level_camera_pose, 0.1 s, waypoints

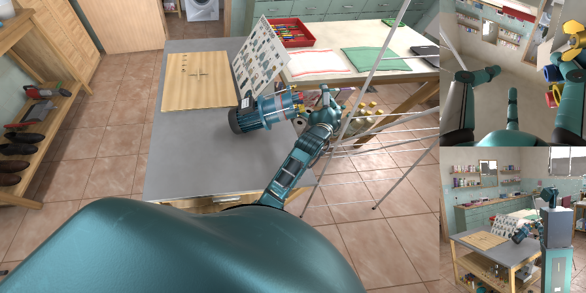R 365 413 490, 14 -11 98, -96 -25 11, 80, tips 0 -33 153, 68 39 152, -29 17 153. Base. Head 34 57. Camera 628, 0 84 54, 100 0 0
R591603372514489598404475511080t500500500i500500500m500500500 B500500500 E500500

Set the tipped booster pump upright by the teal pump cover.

R589600373515490598404474512066t500499501i489494505 E499500
